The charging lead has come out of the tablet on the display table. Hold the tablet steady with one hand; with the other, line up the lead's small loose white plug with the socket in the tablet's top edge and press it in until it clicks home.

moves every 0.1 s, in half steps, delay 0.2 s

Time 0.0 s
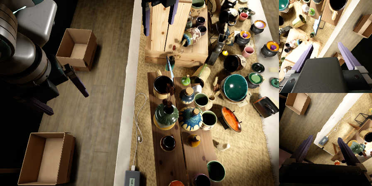C566 R455596288500600500587500550080e401548282 L514603353500600500413500450080e507552407

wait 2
R504502504504500496500
R512502512508500492500
R520504522514502486500e486498492
R525504532520502480500e482500488
R529502540526504474500e476500484
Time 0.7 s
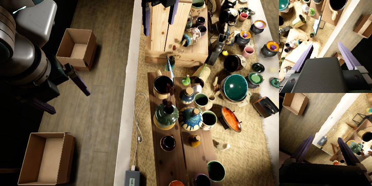C566 R456596289504600504587495550080e401549282 L514603353500600500413500450080e507552407

R535496553532506471500e474508484
R539486559541508469500e466508481
R541474565547512465500e464506479 Le500498500
R543462567553518463500e458506477
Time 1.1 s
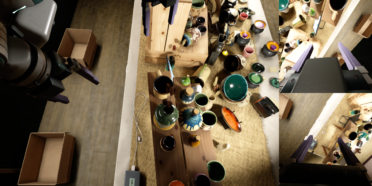C566 R463596297521596521585472544080e396549279 L514603353500600500413500450080e507552407

R541450565559524463500e454508477
R539432555563528463500e452508479
R537420541567534465500e448508481
R534410523571540467500e444508481
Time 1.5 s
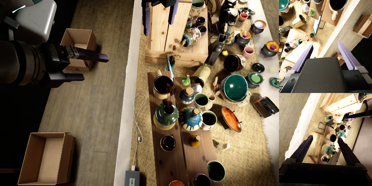C566 R471588310547575546578440518080e389550276 L514603353500600500413500450080e507552407

R530408501573546469500e444510485
R526410474570550473500e442508487
R521414452570552477500e448510491
R513428430568554483500e446508493
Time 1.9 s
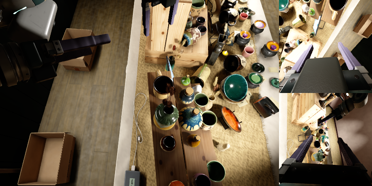C566 R477571313574538555561428467080e379551273 L514603353500600500413500450080e507553407

R505444414564556487500
R498462404560556491500
R488478402554554493500
R482492404548552497500
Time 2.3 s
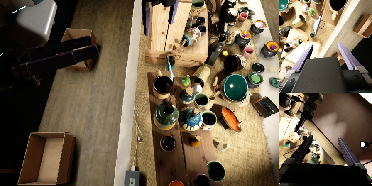C566 R479558299594508534533447422080e369552271 L514603353500600500413500450080e507552407

R478504410542548499500e462502501
R475512420536540501500e472508504
R475516434528534502500e476510504
R479514450520526502500e480500502
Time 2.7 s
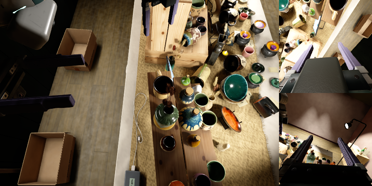C566 R475557281600499502502475403080e361553272 L514603353500600500413500450080e507552407

R485512468514518502500e490502502
R490506482e494500502
R496500494502504500500
hold
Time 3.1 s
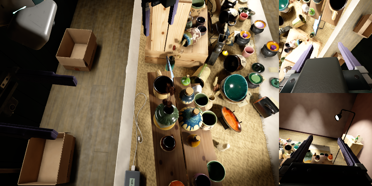C566 R471560272599501486487488402080e357554272 L514603353500600500413500450080e507552407

hold
hold
L488506490492504504500
L476512482486506508500
L478512484486506506500
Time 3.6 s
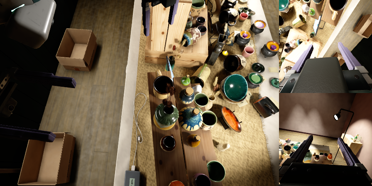C566 R470560272599501485485488402080e356554272 L514603353500600500413500450080e507551408

hold
L498500498498500500500e498516498
L500500500e500518496
L498502498498500502497e498520500
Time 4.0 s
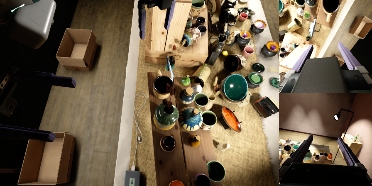C566 R470560272599501485486488402080e356554272 L510605351497600493412494453080e506554409

L480514482486506506500e490538506
L455530457468512513500e476566518
L439542431454516517500e468578519
L439546419448516515497e462574519
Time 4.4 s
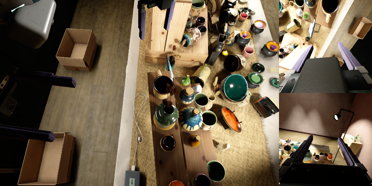C566 R470560272599501485486488402080e356554272 L509606350495599490412491454079e505559409

L447540411452516509500e476550504
L458534407460516501497e492534488
L467526413474514494500e512514470
L475518422484512488497e521510456
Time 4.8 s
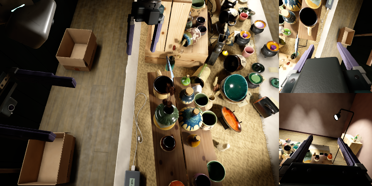C566 R470560272599501485486488402080e356554272 L498614335482591461410470470074e499572412

L479512432492510484500e521518442
L481508434498510480497e515534426
L477504432504514476500e508548402
L475500428510516472497
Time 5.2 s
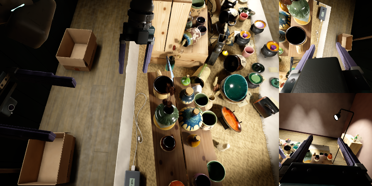C566 R470560272599501485486488402080e356554272 L492618320484586452406472482068e502575404

L473496432514516470500
L473494440516516470497e494514378
L477492454514514474500
L483494468510510480497
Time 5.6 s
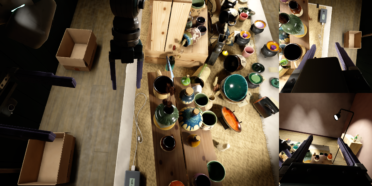C566 R470560272599501485485488402080e356554272 L487619307495590457401490491062e502584383

L490496484506506490500
L496498494502502496497
hold
L500500500500500500497
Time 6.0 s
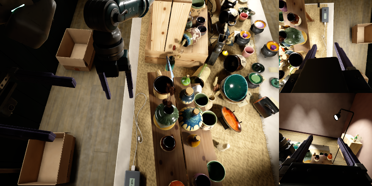C566 R470560272599501485486488402080e356554272 L483617300505593465400504498056e500584368

hold
L500500500500500500497
hold
L500500500500500500497
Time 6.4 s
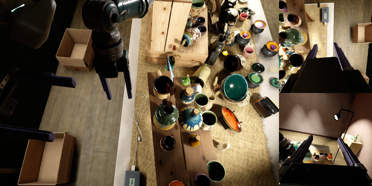C566 R470560272599501485486488402080e356554272 L483617300505593465400504498050e500584368

hold
R500502500 L500504500500500500497
R500508500e500508500 L500508500e500508500
R500516500e500516500 L500516500500500500497e500516500
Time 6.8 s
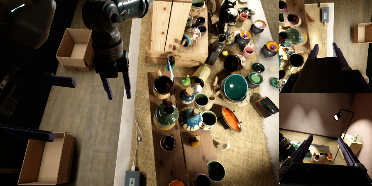C566 R470560272599501485486488402080e356554272 L483617300505593465400505498044e500584368

R500526500e500524500 L500524500e500526500
R500532500e500532500 L500532500500500500497e500532500
R500540500e500540500 L500540500e500540500
R500546500e500546500 L500548500500500500497e500546502
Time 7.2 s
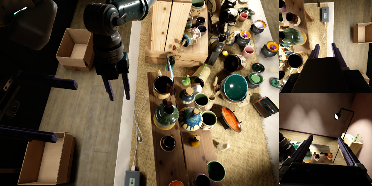C566 R470563272599501485486488402080e356557272 L483620300505593465400505498038e500586368

R500554500e500552500 L500554500e500548504
R500556500e500554500 L500556500500500500497e500550504
R500554500e500554500 L500554500e500550502
R500548500e500550500 L500548500500500500497e500550500
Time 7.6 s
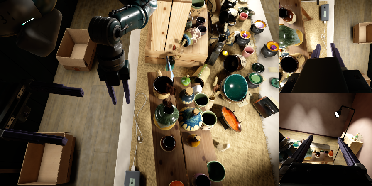C566 R470572272599501485486488402080e356565273 L483629300505593465400505498032e500595368

R500548500e500550500 L500548500e500548500
R500548500e500548500 L500548500500500500497e500548500
R500550500e500548500 L500548500e500548500
R500546500e500544500 L500544500500500500497e500548500
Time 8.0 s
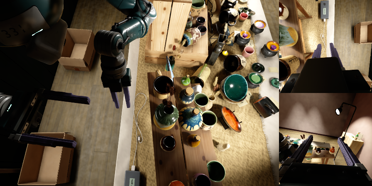C566 R470582272599501485486488402080e356575273 L483639300505593465400505498026e500604368

R500546500e500546500 L500546500e500548500
R500548500e500548500 L500548500500500500497e500548500
R500548500e500548500 L500548500e500548500
R500546500e500546500 L500546500500500500497e500546500
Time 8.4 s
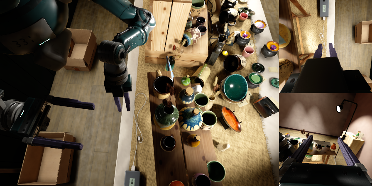C566 R470591272599501485486488402080e356585273 L483648300505593465400505498020e500613368

R500544500e500544500 L500544500e500546500
R500546500e500546500 L500546500e500546500
R500548500e500546500 L500546500e500546500
R500546500e500546500 L500546500e500546500
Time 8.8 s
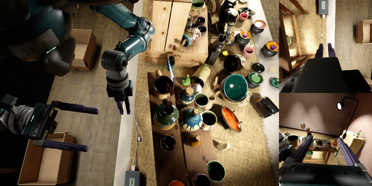C566 R470600272599501485486488402080e356594273 L483657300505593465400504498014e500623368

R500544500e500544500 L500544500e500546500
R500546500e500548500 L500548500e500546500
R500546500e500546500 L500546500e500546500
R500546500e500546500 L500546500e500546500
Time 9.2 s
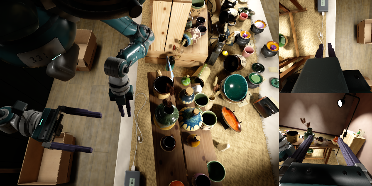C566 R470609272599501485486488402080e356602273 L483666300505593465400505498014e500631368

R500546500e500546500 L500546500e500546500
R500544500e500544500 L500544500e500546500
R500546500e500544500 L500544500e500546500
R500546500e500546500 L500546500e500546500
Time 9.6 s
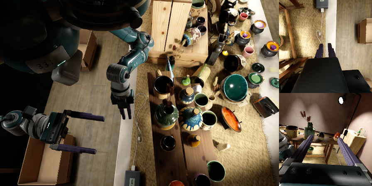C566 R470618272599501485486488402080e356612273 L483675300505593465400504498014e500640368

R500548500e500548500 L500548500e500546500
R500546500e500546500 L500546500e500546500
R500544500e500544500 L500542500e500544500
R500544500e500544500 L500544500e500544500
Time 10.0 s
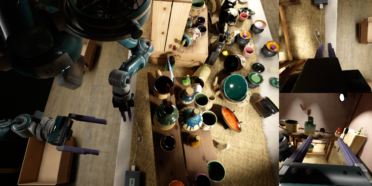C566 R470627272599501485486488402080e356620273 L483684300505593465400504498014e500649368

R500544500e500544500 L500544500e500544500
R500546500e500544500 L500546500e500546500
R500544500e500544500 L500544500e500544500
R500542500e500542500 L500542500e500542500
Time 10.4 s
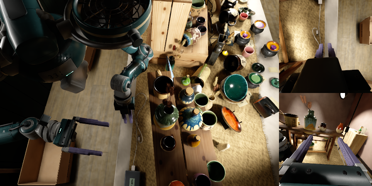C566 R470635272599501485486488402080e356629273 L483693300505593465400504498014e500658368

R500540500e500542500 L500540500e502542500
R500536500e500538500 L500536500e502542496
R500530500e500530498 L500530500e502538494
R500520500e500522500 L500522500e500528496
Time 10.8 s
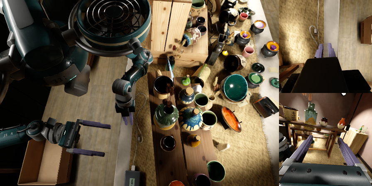C566 R470643272599501485486488402080e356637273 L483701300505593465400504498014e500666368

R500512500 L500514500
hold
hold
hold
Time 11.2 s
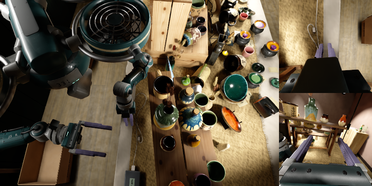C566 R470648272599501485486488402080e356642272 L483705300505593465400504498014e500672368

L504502494
L508502486502500502500
L514502476
L519504468502500504500
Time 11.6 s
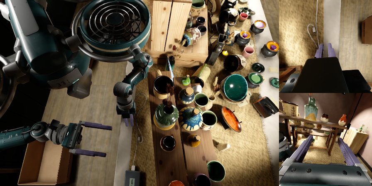C566 R470648272599501485486488402080e356642272 L483706299505593465400504498014e500672368

L523504462504500504500
L525504460504500504500
L525506458504502502500
L525508460502500502500
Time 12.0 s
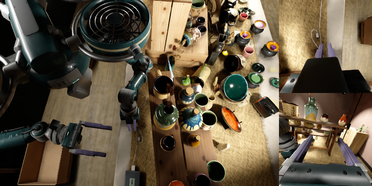C566 R470648272599501485486488402080e356642272 L487706293502594467400502498014e500671363

L521512464502500502500
L516518472
L514522482
L514520492500500500500
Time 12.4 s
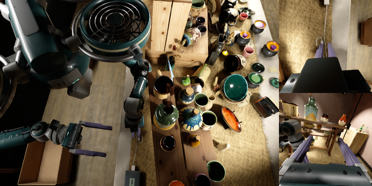C566 R470648272599501485486488402080e356642272 L491708286500595469400500499014e498669357

L512514498
L510510500
hold
hold
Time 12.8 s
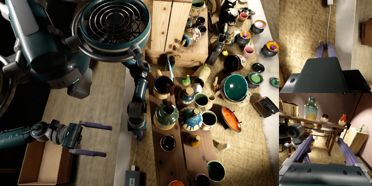C566 R470648272599501485486488402080e356642272 L493711284500595470400500499014e497669356

hold
hold
hold
hold
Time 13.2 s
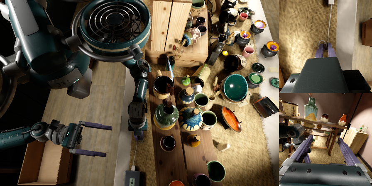C566 R470648272599501485486488402080e356642272 L494712284500595469400500499014e497669356

L502504498
L504506494500502500500
L504508494
L502506496
L500506498
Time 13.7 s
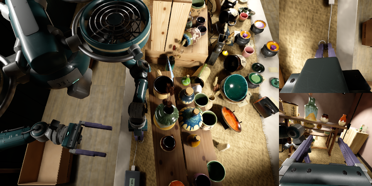C566 R470648272599501485486488402080e356642272 L494712284500595470400500499014e497669356

hold
L500504498
L500504500
L500506500
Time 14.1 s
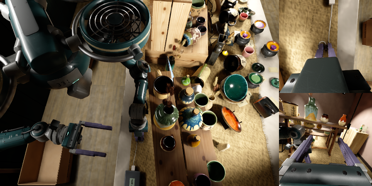C566 R470648272599501485486488402080e356642272 L495714283500595470400500500014e497669355

L500500500
hold
hold
hold
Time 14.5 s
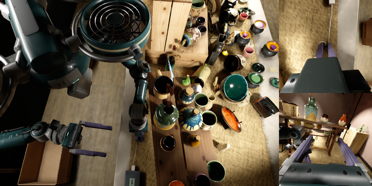C566 R470648272599501485486488402080e356642272 L495714283500595469400500500014e497669355

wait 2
L500500500
L502498500
L506498500
L510500500
hold
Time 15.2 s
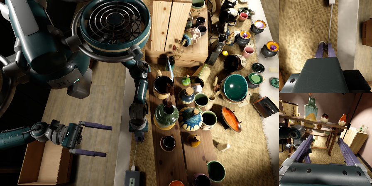C566 R470648272599501485486488402080e356642272 L495713283500595470400500500014e497669355

L506502500
L504504500
L502504500
L502504500
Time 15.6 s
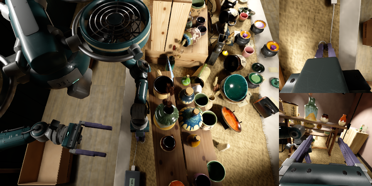C566 R470648272599501485486488402080e356642272 L496714283500595469400500500014e497669356

hold
hold
hold
L502502500
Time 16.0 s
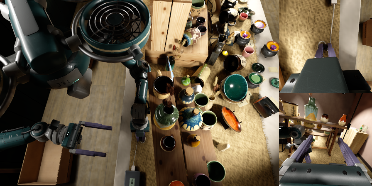C566 R470648272599501485486488402080e356642272 L496714283500595469400499500014e497669356

L504500500
hold
L506502500
L504504500
L504506500
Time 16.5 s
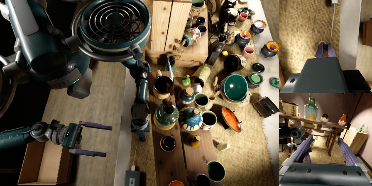C566 R470648272599501485486488402080e356642272 L496714283500595469400499500014e497669356

hold
hold
L504506500500500498493
L504506500500500498493
